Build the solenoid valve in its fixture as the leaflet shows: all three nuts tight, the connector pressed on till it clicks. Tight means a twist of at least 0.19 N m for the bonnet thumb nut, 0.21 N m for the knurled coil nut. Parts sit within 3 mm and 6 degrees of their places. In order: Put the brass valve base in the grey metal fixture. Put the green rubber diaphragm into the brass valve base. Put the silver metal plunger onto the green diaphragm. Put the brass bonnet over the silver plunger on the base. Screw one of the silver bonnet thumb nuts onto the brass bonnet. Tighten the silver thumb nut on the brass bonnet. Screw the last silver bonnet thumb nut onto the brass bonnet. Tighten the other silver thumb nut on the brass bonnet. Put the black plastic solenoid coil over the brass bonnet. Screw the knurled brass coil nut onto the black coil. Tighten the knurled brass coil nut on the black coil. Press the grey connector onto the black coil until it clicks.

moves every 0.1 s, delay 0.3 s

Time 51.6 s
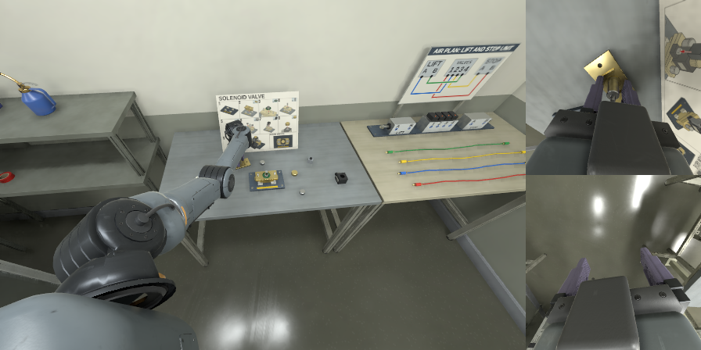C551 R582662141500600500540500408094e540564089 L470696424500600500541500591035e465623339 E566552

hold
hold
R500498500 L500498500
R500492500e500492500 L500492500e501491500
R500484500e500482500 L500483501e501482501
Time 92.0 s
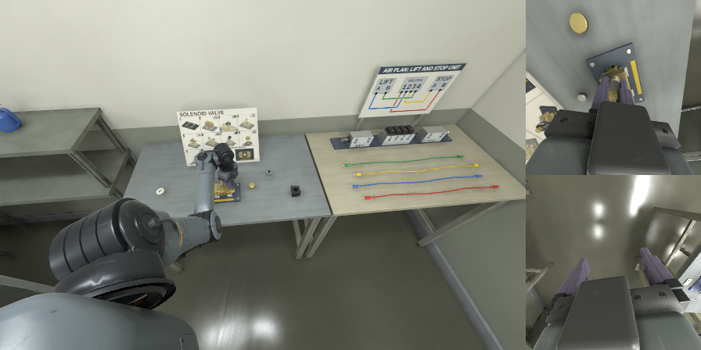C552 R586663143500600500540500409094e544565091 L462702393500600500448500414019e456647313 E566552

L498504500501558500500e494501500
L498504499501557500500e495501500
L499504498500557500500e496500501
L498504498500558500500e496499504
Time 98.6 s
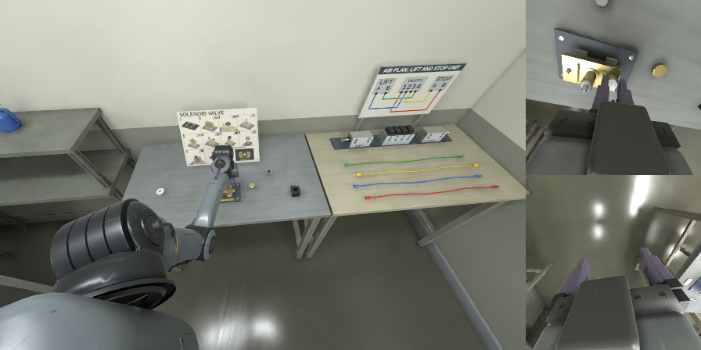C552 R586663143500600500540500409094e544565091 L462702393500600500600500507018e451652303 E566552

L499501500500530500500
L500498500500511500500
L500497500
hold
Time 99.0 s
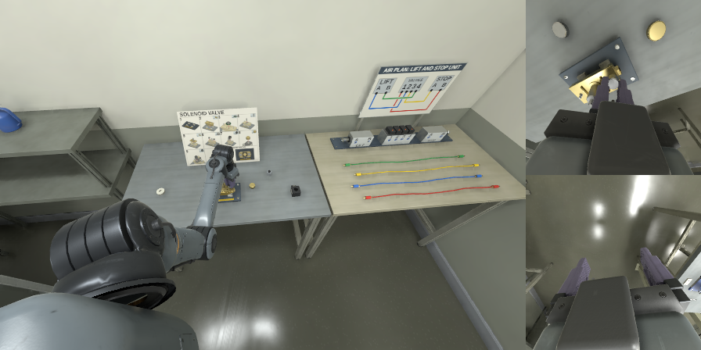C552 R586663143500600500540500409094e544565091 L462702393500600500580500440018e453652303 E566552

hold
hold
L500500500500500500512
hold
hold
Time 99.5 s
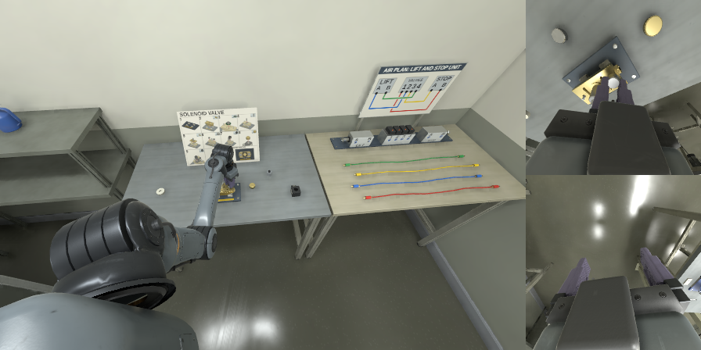C552 R586663143500600500540500409094e544565091 L462701393500600500577500436019e453652303 E566552

hold
hold
hold
hold
hold
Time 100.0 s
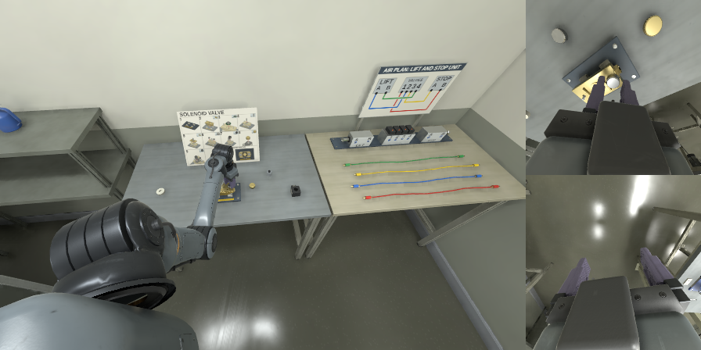C552 R586663143500600500540500409094e544565091 L462702393500600500577500436031e453652303 E566552

L500503500
L500507500
L500507500500500500483
L500504500
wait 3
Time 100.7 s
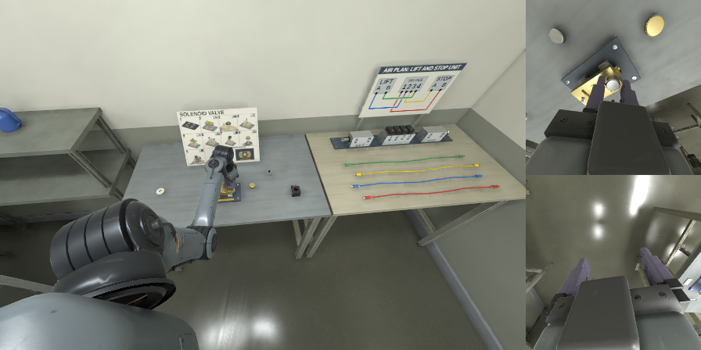C552 R586663143500600500540500409094e544565091 L462704393500600500577500436031e453652303 E566552

hold
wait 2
L500500500500510500500
L500500500500519500500
L500500500500522500500
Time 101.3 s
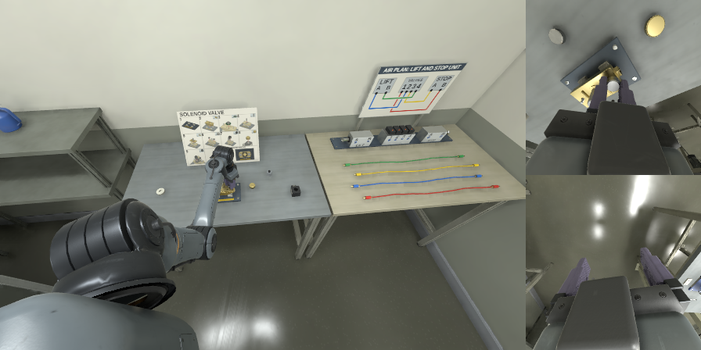C552 R586663143500600500540500409094e544565091 L462704393500600500577500436024e453652303 E566552

L500500500500522500500
L500500500500523500500
L500500500500522500500
L500500500500516500500
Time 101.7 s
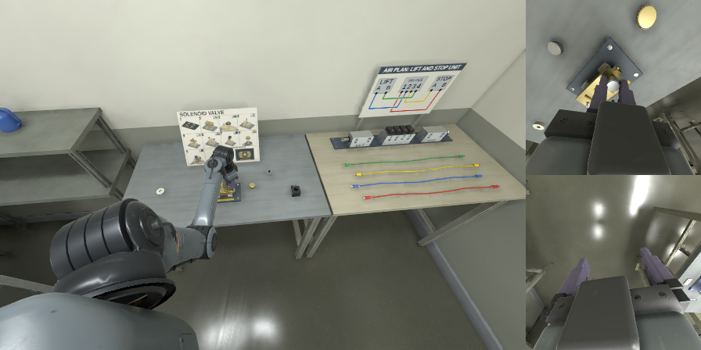C552 R586663143500600500540500409094e544565091 L462704393500600500561500421023e453652304 E566552

L500500501500511500500
L500500500500498500500
hold
hold
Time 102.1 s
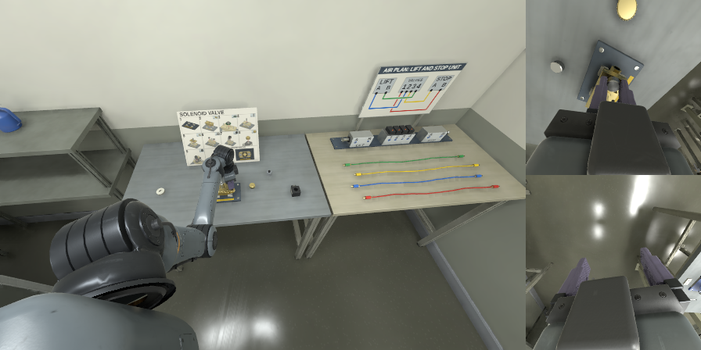C552 R586663143500600500540500409094e544565091 L462704393500600500535500406023e453651304 E566552

hold
hold
L499500500500510500500
L499500501500520500500
L499500501500524500500
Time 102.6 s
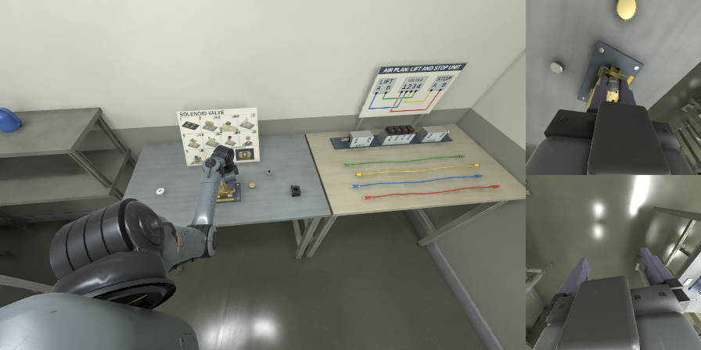C552 R586663143500600500540500409094e544565091 L462704393500600500536500407023e453651304 E566552

L499500501500524500500
L499500501501524500500
L500500501501523500510
L500500501500514500507
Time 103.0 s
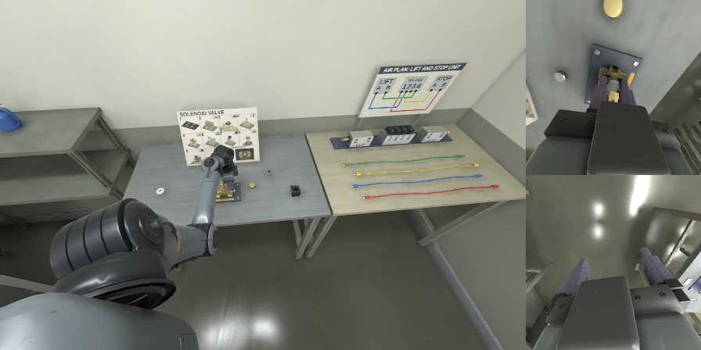C552 R586663143500600500540500409094e544565091 L462704393500600499514499401024e454651305 E566552

L500500501500505500500
hold
hold
hold
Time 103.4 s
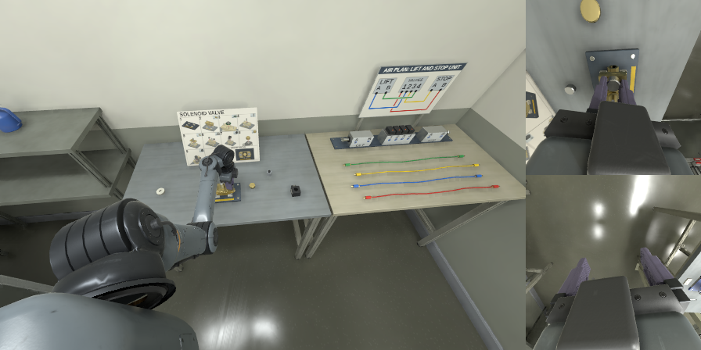C552 R586663143500600500540500409094e544565091 L461704393500600500485500401024e454651306 E566552

hold
hold
L502486506500496500500
L503474514500491500510
L503480527500480500500
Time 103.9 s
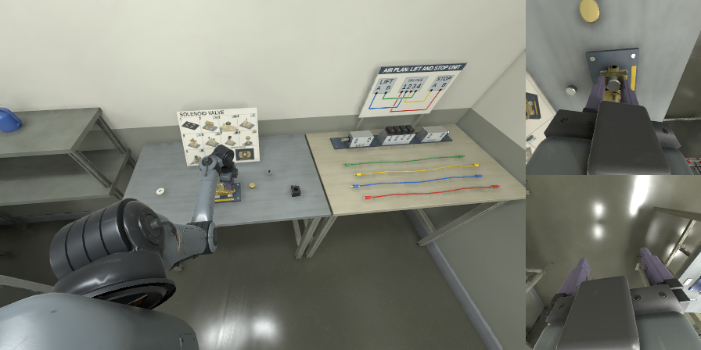C552 R586663143500600500540500409094e544565091 L461704393500600500483500401031e454651306 E566552

L500495535500470500500
L494506536500466500500
L488511533500465500500
L481513528500465500500
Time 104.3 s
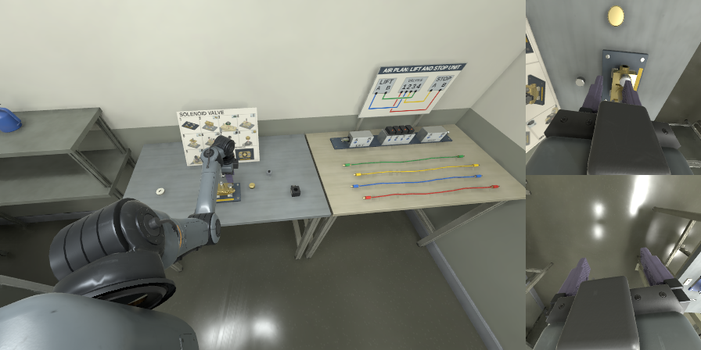C552 R586663143500600500540500409094e544565091 L463697401500600500506500400041e455648312 E566552

L476514524501467500500
L474516518501471500500
L476517512500477501500
L483516507500487501500
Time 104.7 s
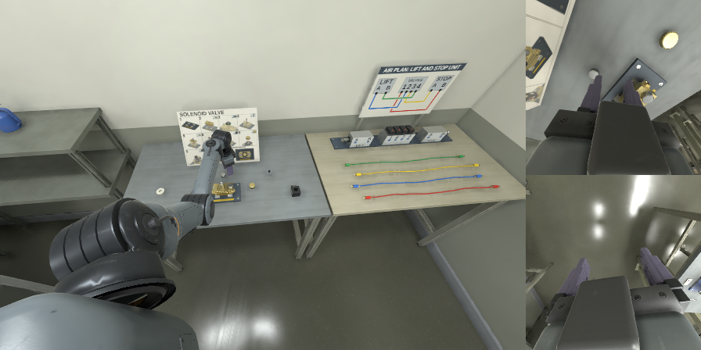C552 R586663143500600500540500409094e544565091 L456702415500600499556499417041e450640325 E566552

L491514503501495500500
L497508501
hold
hold
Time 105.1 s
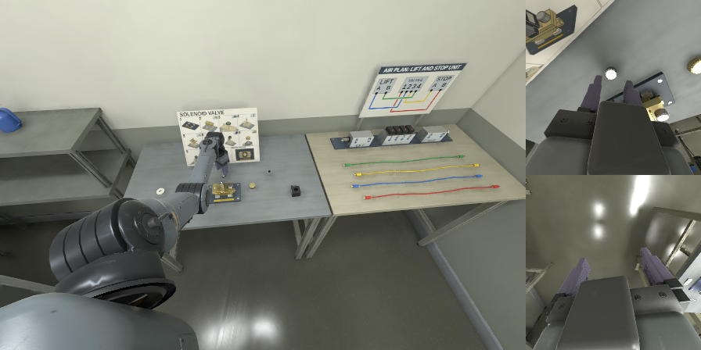C552 R586663143500600500540500409094e544565091 L447708420500600499577500436041e447635332 E566552

hold
L500501499
hold
hold
hold
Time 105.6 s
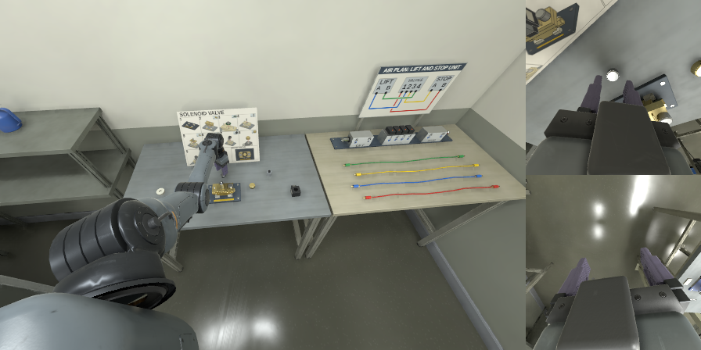C552 R586663143500600500540500409094e544565091 L447710420500600500577500436041e446634332 E566552

L500511501
L500522501
L500520501
L500514501
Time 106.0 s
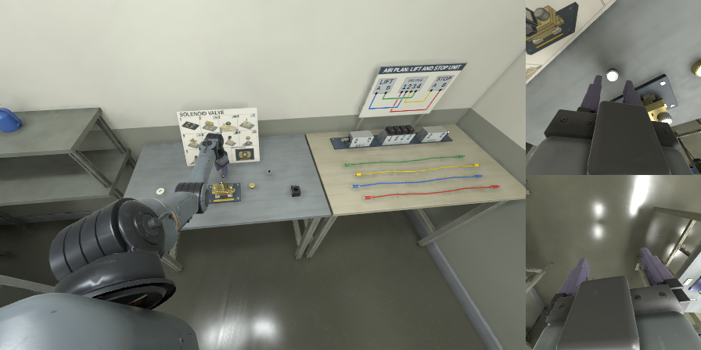C552 R586663143500600500540500409094e544565091 L447710420500600500577500436041e446634332 E566552

L500507501
hold
hold
L500500500500500500473
